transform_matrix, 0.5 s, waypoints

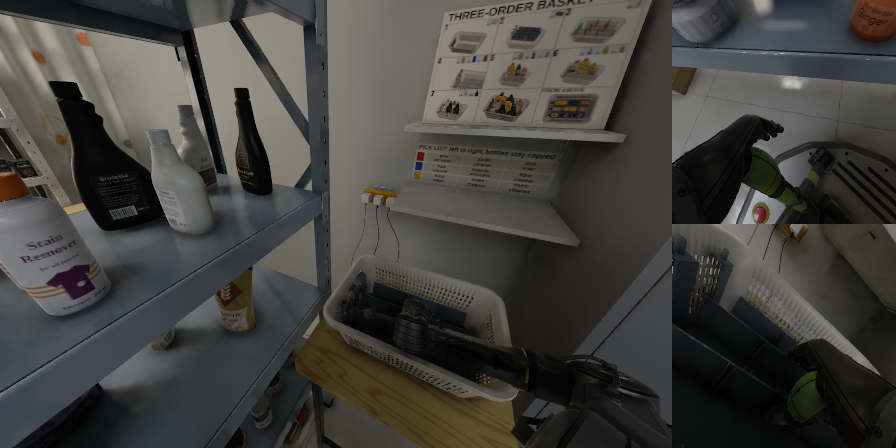R 393 -457 768, 13 -24 -96, 55 -79 27, 72, tips 15 4 124, 21 91 126, 4 90 125, -12 91 122, -28 91 109. L 86 229 400, 12 -50 -86, -32 -84 44, 96, tips 15 12 123, 21 -106 124, 4 -106 125, -13 -107 122, -28 -104 102. Base. Head -29 29. Camera 99 -46 1364, 77 -42 -48, -48 -88 0
right matrix: 0.825 0.549 0.131 0.393 0.564 -0.792 -0.235 -0.457 -0.025 0.268 -0.963 0.768; gripper: 0.072; thumb: 0.015 0.004 0.124; index: 0.021 0.091 0.126; middle: 0.004 0.090 0.125; ring: -0.012 0.091 0.122; little: -0.028 0.091 0.109
left matrix: 0.938 -0.325 0.125 0.086 -0.224 -0.838 -0.498 0.229 0.266 0.439 -0.858 0.400; gripper: 0.096; thumb: 0.015 0.012 0.123; index: 0.021 -0.106 0.124; middle: 0.004 -0.106 0.125; ring: -0.013 -0.107 0.122; little: -0.028 -0.104 0.102
base: 0.000 0.000 0.000
head: -0.499 0.498

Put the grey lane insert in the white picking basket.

right matrix: 0.825 0.549 0.133 0.393 0.564 -0.792 -0.235 -0.457 -0.024 0.269 -0.963 0.767; gripper: 0.057; thumb: 0.014 0.047 0.116; index: 0.021 0.076 0.127; middle: 0.004 0.078 0.124; ring: -0.012 0.086 0.122; little: -0.029 0.088 0.109
left matrix: 0.937 -0.325 0.125 0.086 -0.224 -0.838 -0.499 0.229 0.267 0.439 -0.858 0.400
